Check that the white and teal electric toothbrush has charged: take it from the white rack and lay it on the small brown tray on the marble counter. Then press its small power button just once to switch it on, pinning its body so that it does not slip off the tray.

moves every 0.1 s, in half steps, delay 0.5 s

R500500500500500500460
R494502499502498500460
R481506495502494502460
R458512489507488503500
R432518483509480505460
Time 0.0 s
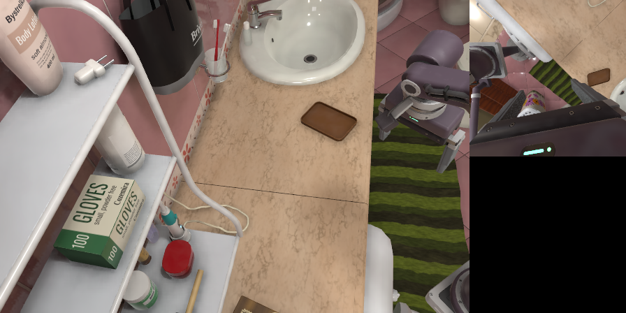C551 R561662371510599513431498572110e589589310

R409522477513474506471
R396526473515470506500
R390528472517470505500
R388530472519468505500
R388530470519468505500
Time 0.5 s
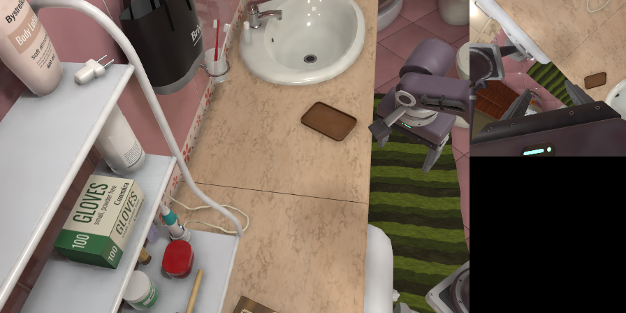C551 R554664369508598518426494567064e589589310

R388530470519468505500
R388530470519468503500
R388528472521468503500
R386528470521468503500
R386528470520470501500
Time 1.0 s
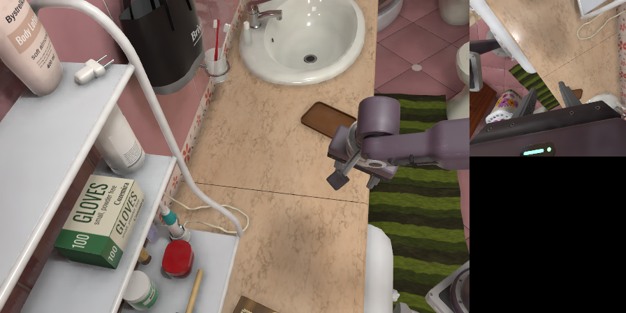C551 R528670362500595533412484545054e582589313

R386528470522470500500
R388528472522470500500
R388528472524470498500
R388528472524472498500
R390528474524474496500
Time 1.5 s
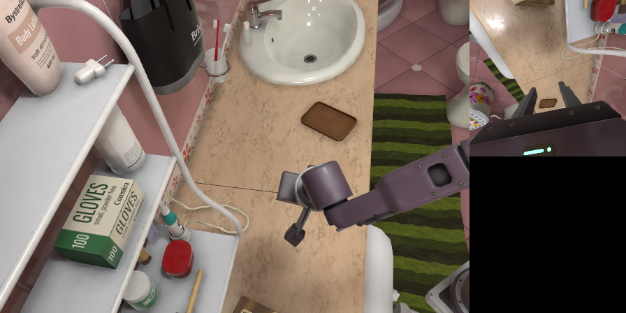C551 R502677355490588547404479518054e566593319

R391530476524474496500
R391532480526474496500
R392532483526474496500
R394534487526476496500
R397538493525476494500e425582486
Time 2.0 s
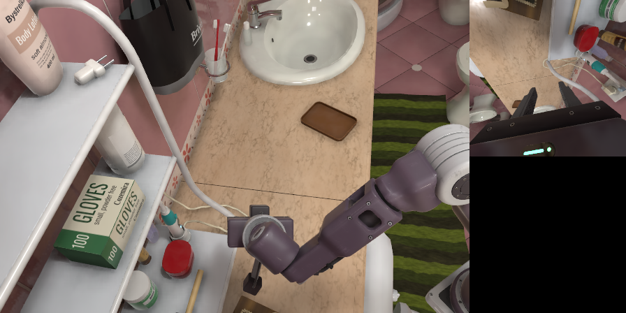C551 R475684349480578559402482492054e544602319

R405542502525478494500e430586495
R417544514523480494500
R438538520520484497500
R463528522514488498500
R483516517
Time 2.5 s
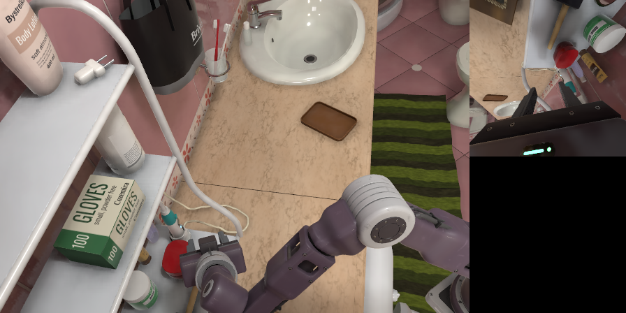C551 R450692345472567569405491470054e523620314

hold
hold
hold
R496504511
R492508524502500502500
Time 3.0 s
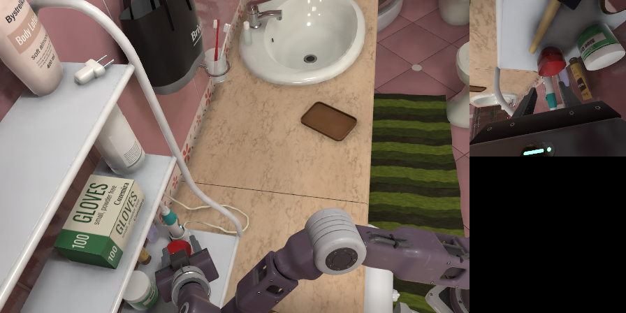C551 R437700348467558574409500459054e514634314

R483516543
R477522557
R474526563
R475524559
R481518544
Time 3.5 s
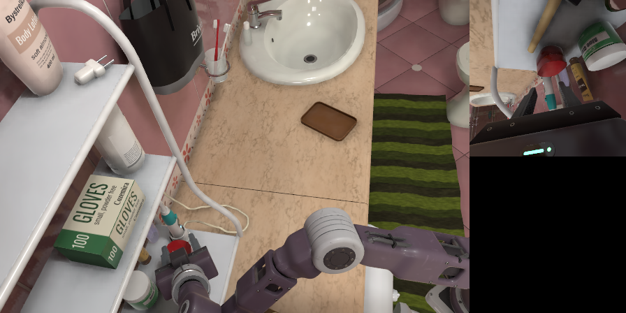C551 R436701350466557575409500459054e514635315

R486510529
R492506513
R497502505
hold
hold
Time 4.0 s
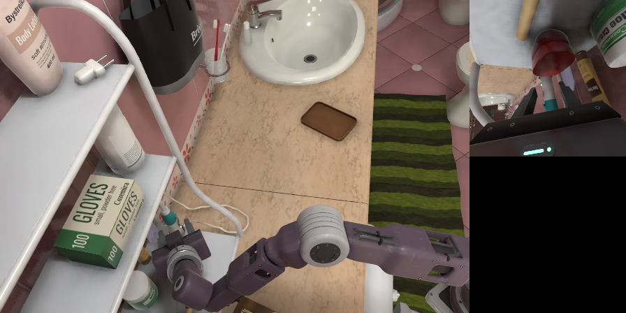C551 R431706364467557575409500459054e511642321

R500500500500500500460
R500500500500500500460
R500500500500500500460
R500500500500500500460
R500500500500500500473
hold
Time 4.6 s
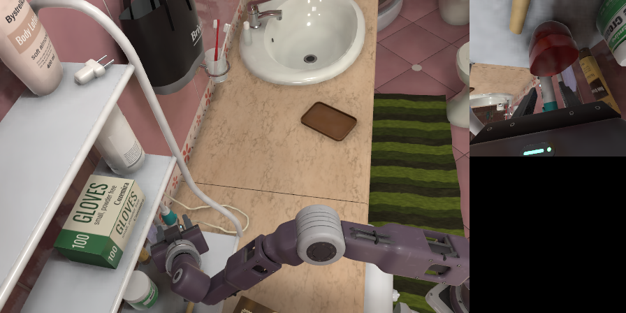C551 R430707365466557575409500459054e510643322

hold
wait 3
R500492500
R500484500
R500468500
R502456498
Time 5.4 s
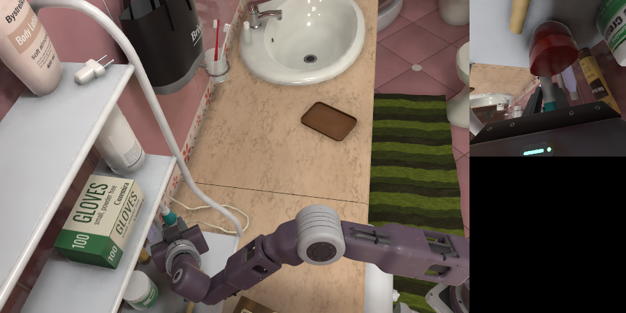C551 R430707365466557575409500459027e510643322

R518446487
R536444474
R562458455e539424493
R580474442496504503500
R591484436486512511500
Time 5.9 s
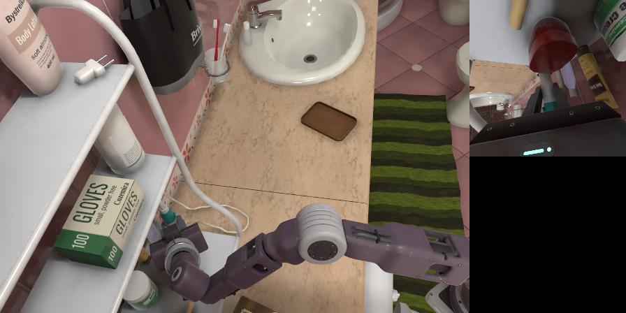C551 R430703365466557575409500459027e511641321

R593488436472520517500
R595490440465526522500
R599494447463530524500
R607502470462534525500
R609510496462536525500
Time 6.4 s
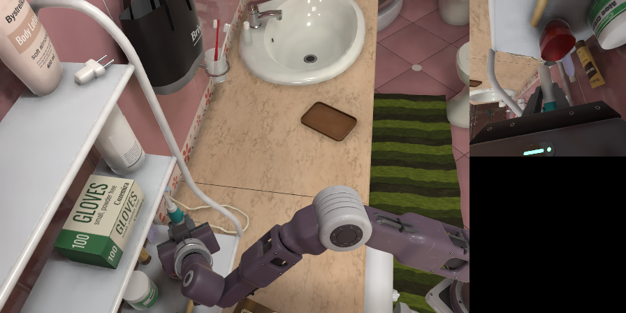C551 R442693356465557574409497459027e521623319

R603520532461538523500
R593526560463540522500
R577532583465542522500
R564534595467542522500
R555536600469544521500
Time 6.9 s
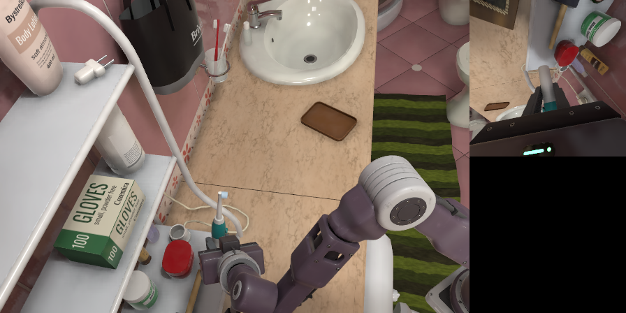C551 R466692345467570563406470484027e538606319

R554536603469544523500
R552534603473544523500
R550534603475544522500
R548534604477546522500
R548534606477546522500
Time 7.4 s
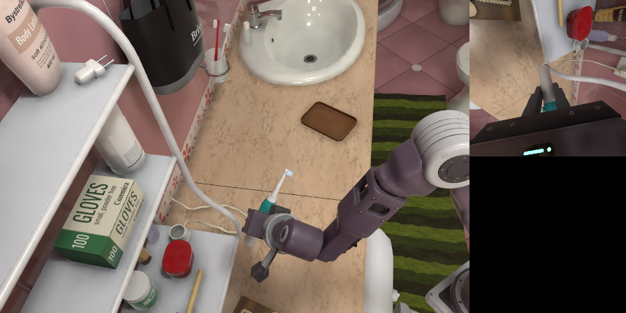C551 R485699361471581551416453527027e550600329

R550534605479546522500
R548532608482546523500
R548532608482546525500
R548532608482546525500
R546530606484546525500
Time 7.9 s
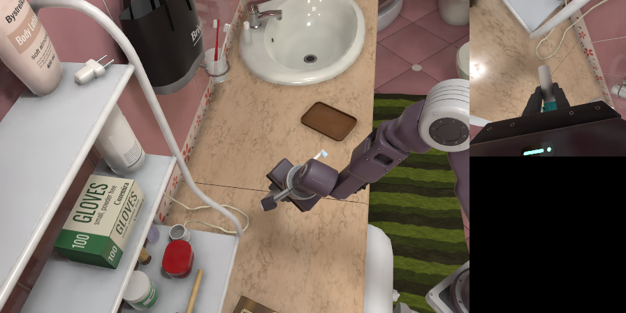C551 R497707386473586543443450565027e556603345

R546532606486546525500
R546530606486546527500
R546530608486546527500
R544530608484546527500
R544532606484546527500
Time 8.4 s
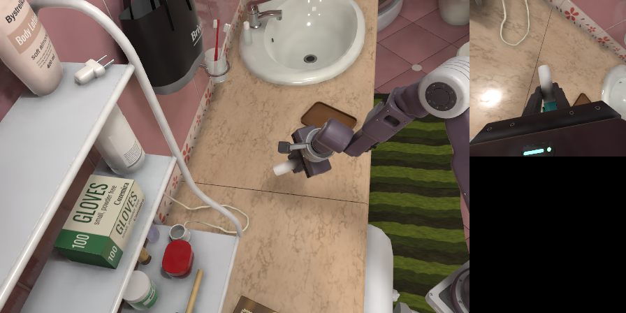C551 R509716412471588539483456588027e565612365

R539532603486544527500
R539530601488542526500
R534528596488538526500
R533530592486536525500
R531532586487534522500
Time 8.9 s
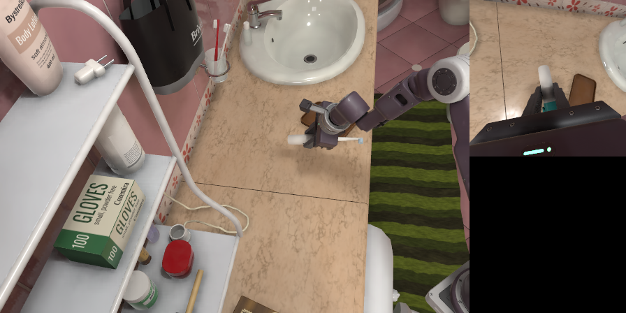C551 R520724438467586538527470591027e572624378

R530532580489530520500
R526530571494520515500
R522528561497510509500
R513520544
R507512529
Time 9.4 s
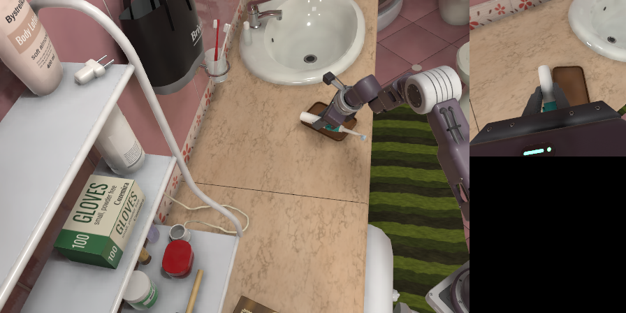C551 R530732460461584539560491579027e567640386

R500504514
hold
hold
hold
hold
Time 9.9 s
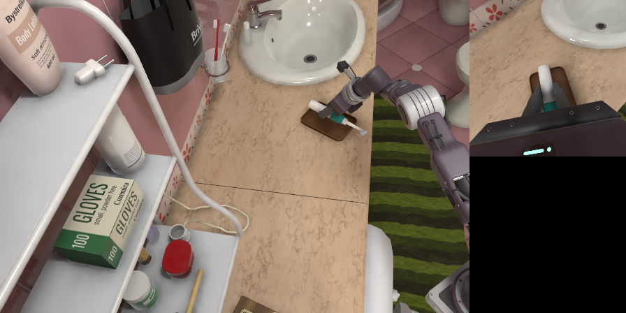C551 R536739475459582540570500571027e569657392

hold
R500506500
R502514498
R504526497498500500500
R504532497
R504528497
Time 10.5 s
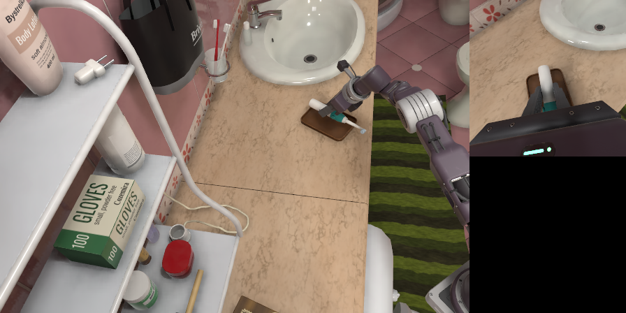C551 R536740476459582540570500571027e569657392

R502520498
hold
hold
hold
R500502502500500500526
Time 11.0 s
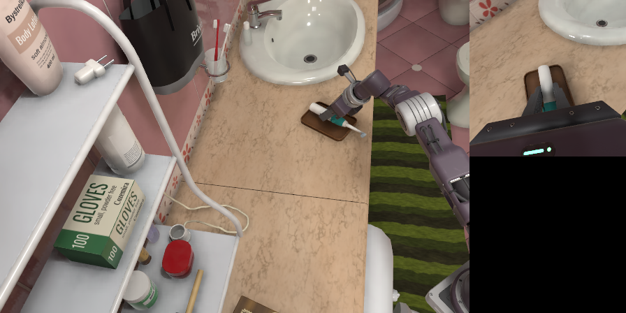C551 R536746475459582539570501572027e570661393

hold
hold
hold
R500500500
hold
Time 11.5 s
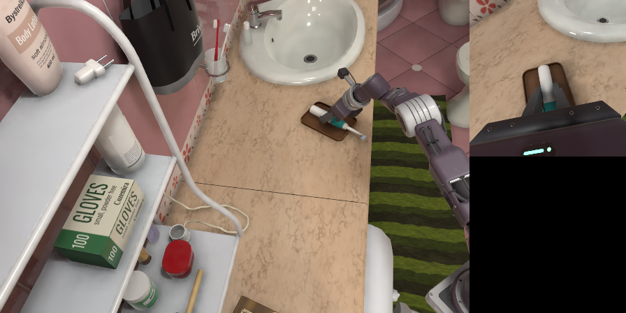C551 R536747475459582539570501572027e570662393

hold
R503498493
R508498485502498500500
R516498473502496500500
R520500464500492500500e530458497
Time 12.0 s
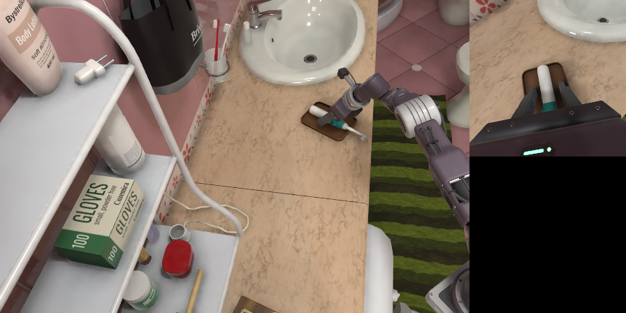C551 R536747475459582539570501572053e570662393

R519500466500492500500e530466499
R514502475e524478500
R508504487
hold
hold
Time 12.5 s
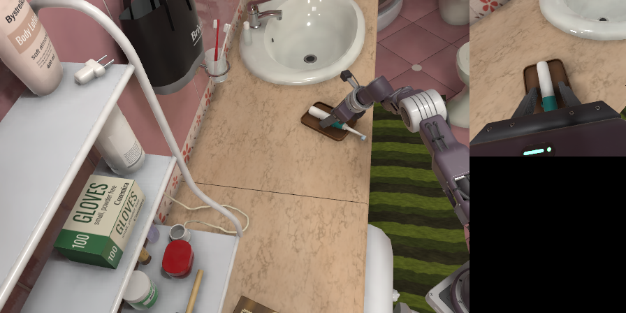C551 R539747471458582539568500573053e573656393

hold
hold
R500500500500498500472
hold
hold
